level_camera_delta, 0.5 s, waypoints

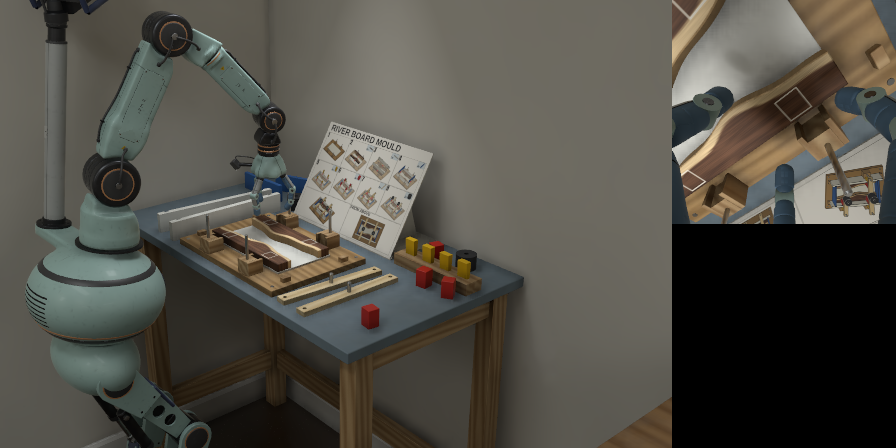R -187 827 2201, -4 100 5, 50 -2 86, 87, tips 0 -52 147, 45 26 146, -44 26 146. Base. Camera 931, 0 37 93, 100 0 0

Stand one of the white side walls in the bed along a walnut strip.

R415509572498396495501t500500500i501500500m500500500 B500500500
